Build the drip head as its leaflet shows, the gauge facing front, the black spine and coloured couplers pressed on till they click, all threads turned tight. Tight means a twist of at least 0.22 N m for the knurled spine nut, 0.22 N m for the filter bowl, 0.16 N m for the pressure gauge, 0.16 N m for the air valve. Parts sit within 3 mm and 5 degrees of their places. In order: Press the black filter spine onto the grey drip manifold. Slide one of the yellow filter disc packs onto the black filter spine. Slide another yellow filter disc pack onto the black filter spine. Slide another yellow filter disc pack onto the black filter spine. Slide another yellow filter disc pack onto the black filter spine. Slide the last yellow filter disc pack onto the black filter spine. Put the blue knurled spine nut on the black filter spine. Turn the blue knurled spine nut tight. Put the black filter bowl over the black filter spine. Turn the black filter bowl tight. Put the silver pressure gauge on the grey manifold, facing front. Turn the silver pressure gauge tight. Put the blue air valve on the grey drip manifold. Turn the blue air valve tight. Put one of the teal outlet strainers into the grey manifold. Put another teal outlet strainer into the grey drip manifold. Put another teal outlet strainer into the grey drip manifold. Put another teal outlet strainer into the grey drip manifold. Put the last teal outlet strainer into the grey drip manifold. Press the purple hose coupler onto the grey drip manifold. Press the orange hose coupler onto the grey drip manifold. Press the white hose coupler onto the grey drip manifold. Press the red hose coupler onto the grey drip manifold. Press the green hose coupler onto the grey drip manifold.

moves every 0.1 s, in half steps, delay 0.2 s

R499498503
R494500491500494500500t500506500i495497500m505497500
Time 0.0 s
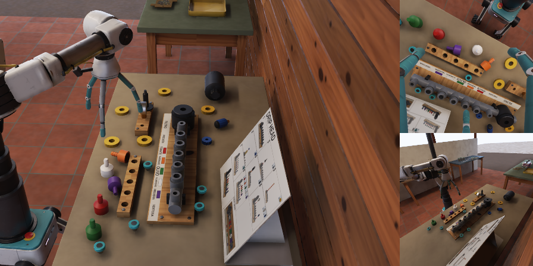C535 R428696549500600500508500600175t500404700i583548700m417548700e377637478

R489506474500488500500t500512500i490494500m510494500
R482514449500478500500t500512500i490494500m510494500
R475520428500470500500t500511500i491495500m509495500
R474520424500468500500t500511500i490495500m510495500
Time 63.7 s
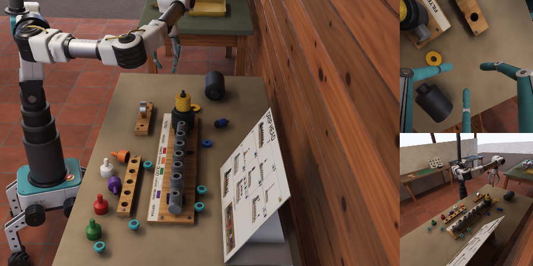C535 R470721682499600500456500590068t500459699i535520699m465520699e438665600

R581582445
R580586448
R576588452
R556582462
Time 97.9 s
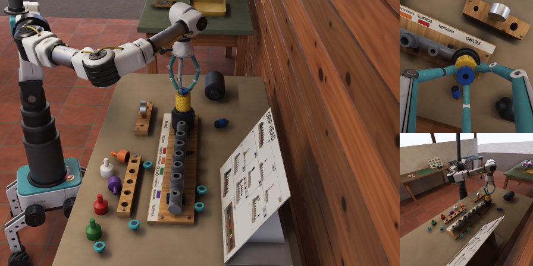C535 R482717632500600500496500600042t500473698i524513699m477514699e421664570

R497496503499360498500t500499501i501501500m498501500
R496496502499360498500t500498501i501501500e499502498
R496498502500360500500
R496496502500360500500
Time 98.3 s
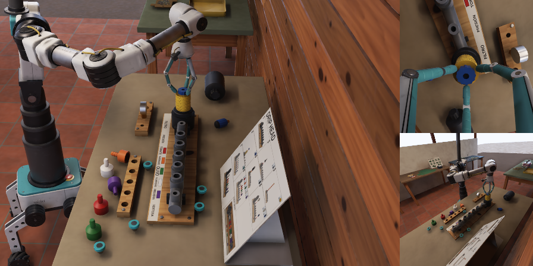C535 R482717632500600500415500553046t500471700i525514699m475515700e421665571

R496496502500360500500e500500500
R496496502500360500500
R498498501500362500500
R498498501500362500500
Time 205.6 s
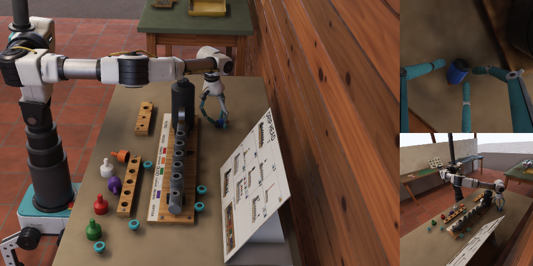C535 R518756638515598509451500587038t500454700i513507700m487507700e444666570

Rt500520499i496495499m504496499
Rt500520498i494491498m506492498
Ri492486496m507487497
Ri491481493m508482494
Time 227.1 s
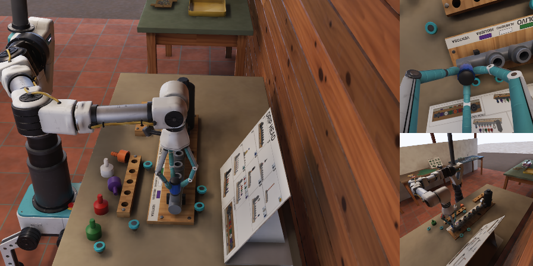C535 R479728509500600500584500554030t500478698i518510699m482511698e390661499

R497496499500528500500
Re498458505
Re498456505
Re498456505
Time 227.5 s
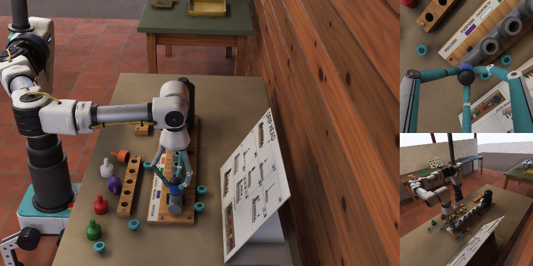C535 R479728509500600500597500523030t500478698i518510699m483511698e390661499

Ri472486489m524482489
hold
Rt500514496i479489492m518486493
R498496501500498500500t500505499i493496498m506495498
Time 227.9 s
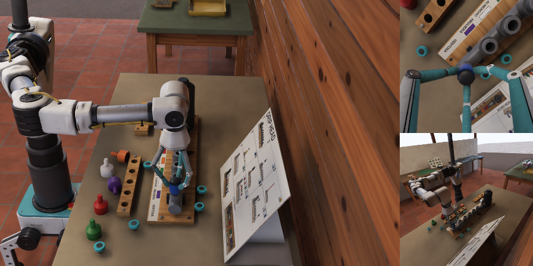C535 R479728509500600500597500523030t500478698i518510699m482511698e390661499

R498496501500494500500t500499500i501500500m500501500
R496496502500484500500t500499500m499501500
R496496502500468500500t500499500i501501500m499501500
R496496502500444500500t500498500i501501500m498501500
R496496502500422500500t500498500i502500500m498501500
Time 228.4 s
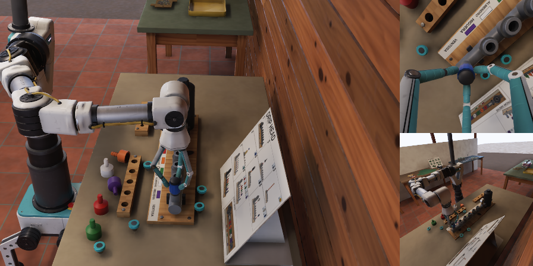C535 R479728509500600500596500528034t500476699i520512699m481512698e390662499

R496498502499398498500
R499498503499380498500
R499498503499370498500i502501500m499501500
R499496503500368500500t500499500m498501500e505500502
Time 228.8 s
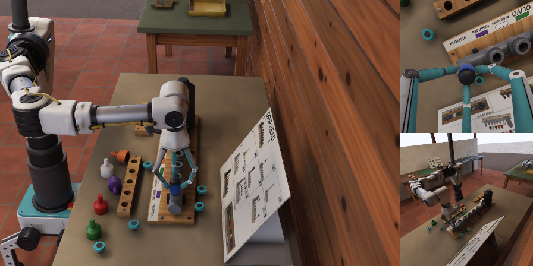C535 R479728509500600500570500572038t500474699i522512699m479513699e390662498

R497496503500366500500t500498500i502502500
R497496503500366500500m498500501
R497496503500366500500
R496498502499368498500e500500500
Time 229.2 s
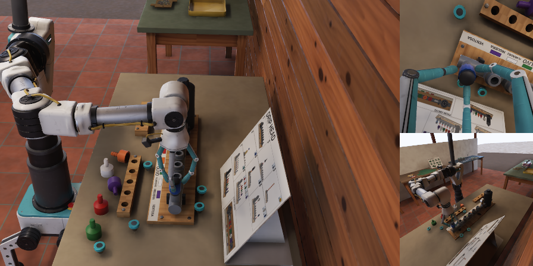C535 R479728509500600501494499600042t500473699i524514699m477514699e390662498

R498496501499368498500m499500500
R497496503499366498500t500500501
R499498503500366500500
R499498503500366500500
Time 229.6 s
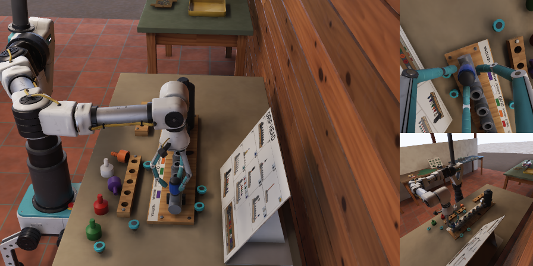C535 R479728509500600501422500563044t500472699i525514699m476514699e390662498

R499496503500366500500
R497496503499366498500e500496500
R497496503499368498500
R497496503500368500500
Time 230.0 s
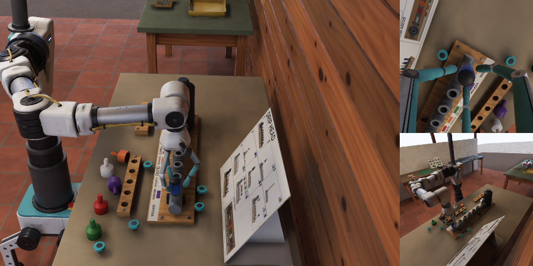C535 R479728509500600500403500474044t500472700i525514699m475514699e391663499

R496496502500366500500
R498496501500366500500
R498496501500366500500
R497498503500368500500
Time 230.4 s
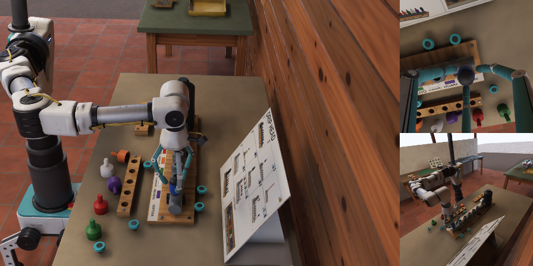C535 R479728509500600500445500417044t500472700i525514699m475514699e391663499

R497498503500368500500e503498501
R497496503500370500500
R498496501500386500500
R497498503500410500500
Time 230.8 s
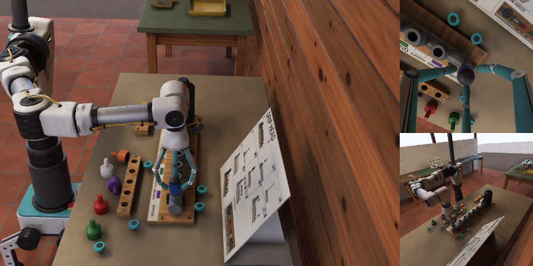C535 R479728509500600500534500406044t500472700i525514699m475514699e390663499

R499498503500446500500
hold
hold
R496496502500498500500
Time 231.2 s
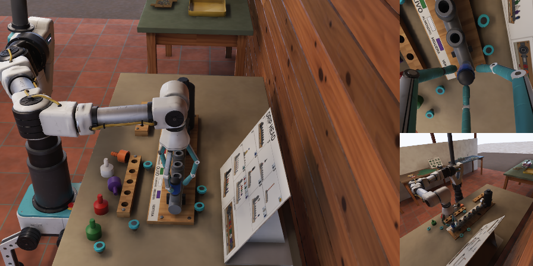C535 R479728509500600500568500427044t500472700i525514699m475514699e391663499

hold
hold
R499496503500502500500t500504500i498499500m502499500
R499498503500504500500t500506500i496498500m504498500
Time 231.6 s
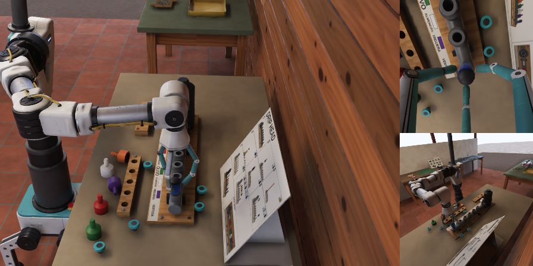C535 R479728509500600500569500428044t500472700i525514699m475514699e390663498

R499498503500508500500t500506500m504498500
R497498503500514500500t500501499i496498500m504498500
R499496503499530498500t500504498i497498499m503498499
R499496503499552498500t500511497i490494497m511494497
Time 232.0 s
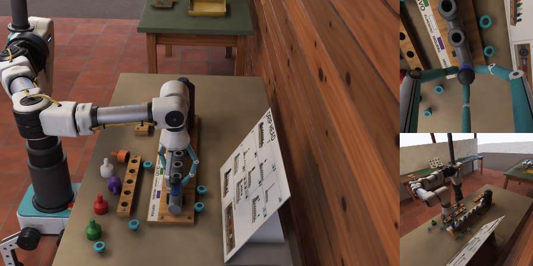C535 R479728509500600500564500424035t500476700i521512699m480512699e391663499

R498496501500586500500t500517496i483490494m517490494
R498496501500614500500t500518495i480490493m519488493
R498498501500630500500t500519494i479489492m520487492e503496501
R498496501500636500500i479490492
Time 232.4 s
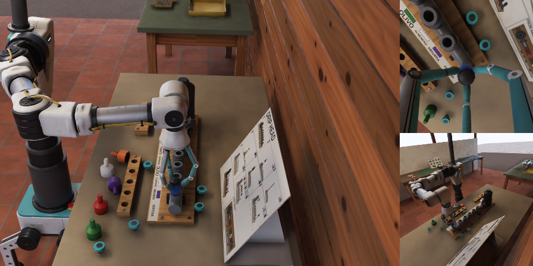C535 R479728509500600500515500401031t500478699i519510699m482511699e391664498

R498496501500638500500
R498496501500638500500t500517494i481490493m518487492
R498496501498638501500t500516495i483491494m517487493
R498496501498638501500
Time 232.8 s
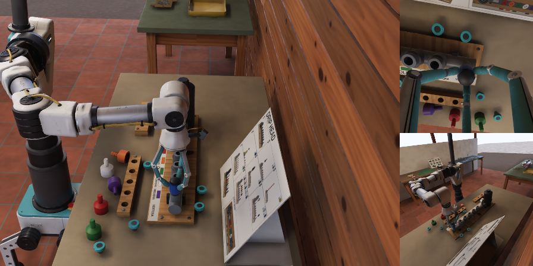C535 R479728509500600501444500417030t500479699i518511698m481512699e390663498

R498496501498638501500i482490493m519487492e501494502
R498496501500638500500
R496496502500638500500
R498496501500638500500t500517495i482489493m520486492
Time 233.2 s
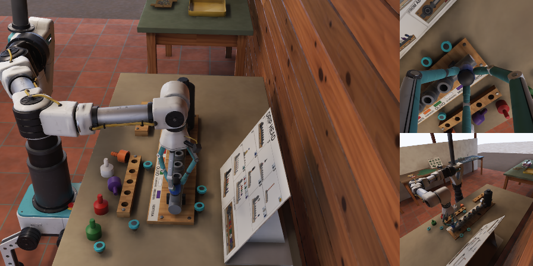C535 R479729509500600501400500500030t500479699i518511698m481512699e391662499

R498496501498638501500
R498496501498638501500
R499496503498638501500e501496502
R496496502500638500500t500515495m518486492
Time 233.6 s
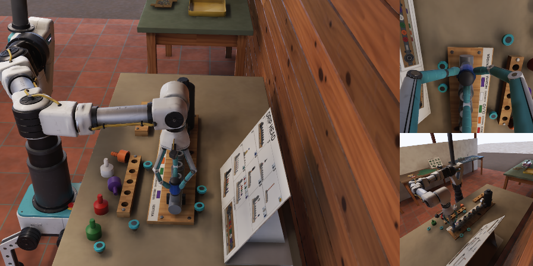C535 R479729509500600500427499568030t500480699i518512698m481512699e391663499

R496496502500638500500
R498496501500638500500t500514496i482490494m518486493
R499496503498638501500t500515495i481489493m519486492
R499496503498638501500t500516495i480489492m520485491
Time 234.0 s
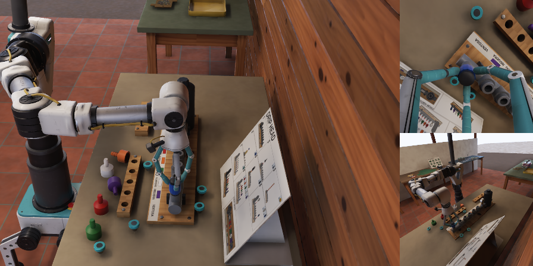C535 R479729509500600501504499600030t500480699i518512699m481512699e390662498

R499496503500638500500e503498501
R499496503500634500500
R498496501500618500500
R499496503500594500500t500517495i478488492m520485492
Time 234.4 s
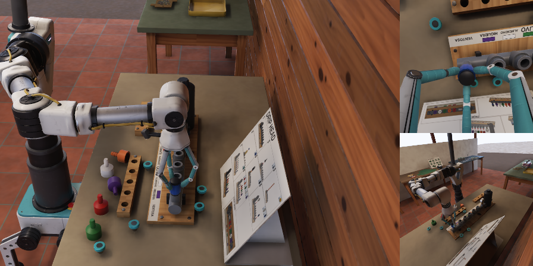C535 R479729509500600500578500563030t500480699i519511699m482512698e390662498

R498496501499556498500
R498496501499526498500i477489491m521484491
hold
Ri477490492m520485492
